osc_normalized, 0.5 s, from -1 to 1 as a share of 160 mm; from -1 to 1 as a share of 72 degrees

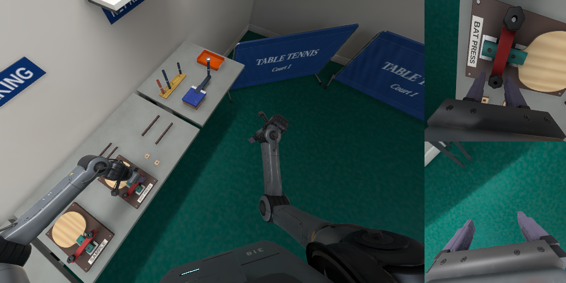R 472 -355 95, 17 9 -98, 37 -93 -2, 94. L 409 355 69, 0 0 -100, 66 75 0, 43. Base. Camera 214 -14 864, 35 -9 -93, -24 -97 0

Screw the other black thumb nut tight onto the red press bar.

[0.000, 0.000, 0.000, 0.000, 0.000, 0.000, -1.00, -0.003, 0.000, 0.000, 0.001, 0.000, 0.806, 0.10, 0.000, 0.000, 0.000]
